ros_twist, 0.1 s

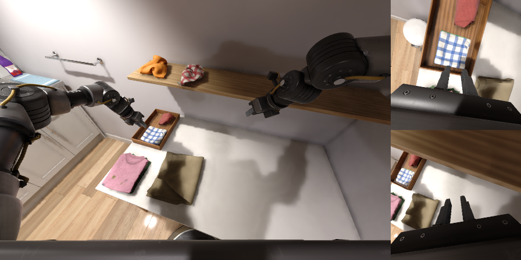R 545 -235 1171, 51 16 -84, 30 -95 0, 23. L 680 322 957, 25 -21 -95, -28 -95 14, 26. Base. Head 0 48. Camera 129 0 1524, 67 0 -74, 0 -100 0

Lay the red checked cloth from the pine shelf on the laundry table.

right_twist: {linear: {x: -0.004, y: -0.020, z: 0.000}, angular: {x: 0.00, y: 0.00, z: 0.00}}
right_gripper: {position: 0.023}
left_twist: {linear: {x: 0.029, y: -0.080, z: -0.008}, angular: {x: 0.00, y: 0.02, z: -0.06}}
left_gripper: {position: 0.026}
cmd_vel: {linear: {x: 0.000, y: 0.000}, angular: {z: 0.11}}
head: {pan: 0.00, tilt: 0.00}
